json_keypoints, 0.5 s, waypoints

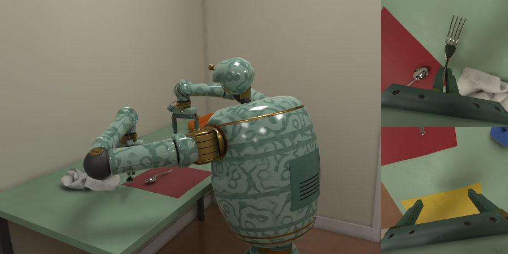R 569 -87 129, -1 -1 -100, 96 29 -1, 110. L 448 303 74, -1 1 -100, 63 78 0, 7. Base. Camera -639 934 548, 73 -64 -24, -67 -75 -5
{"right": {"points": [569.2, -84.8, 249.0, 506.3, -105.3, 129.6, 630.8, -67.9, 128.4]}, "left": {"points": [449.1, 302.1, 194.2, 456.1, 313.5, 74.2, 439.2, 292.7, 74.3]}, "base": [0.0, 0.0, 0.000]}

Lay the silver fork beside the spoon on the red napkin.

{"right": {"points": [569.3, -84.9, 248.9, 506.3, -105.3, 129.6, 630.8, -67.9, 128.3]}, "left": {"points": [461.3, 200.1, 182.2, 468.4, 205.9, 62.1, 451.1, 195.2, 62.3]}}
